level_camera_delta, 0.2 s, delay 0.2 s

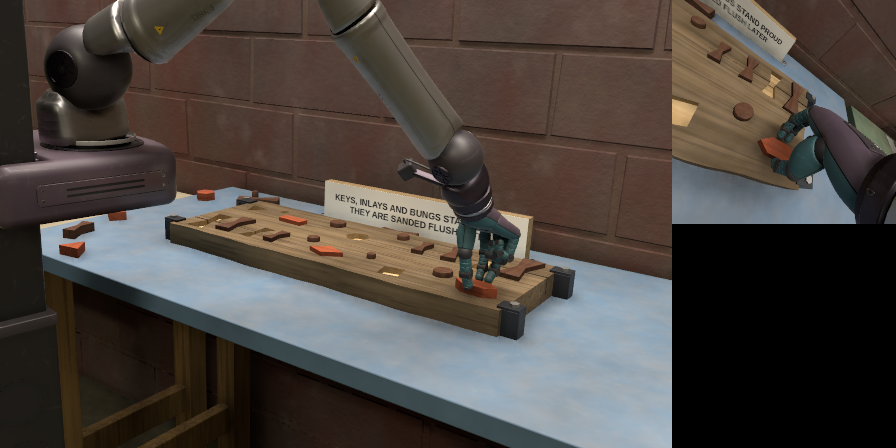R 234 377 1079, -1 100 1, 68 0 73, 33, tips 14 22 125, 23 70 126, 6 70 125, -10 42 56, -22 41 51. Base. Camera 444, 1 27 96, 100 -3 0

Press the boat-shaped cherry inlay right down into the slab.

R518489518500500500502t501500500i500501499m500501500r500498506l500499505 B500500500
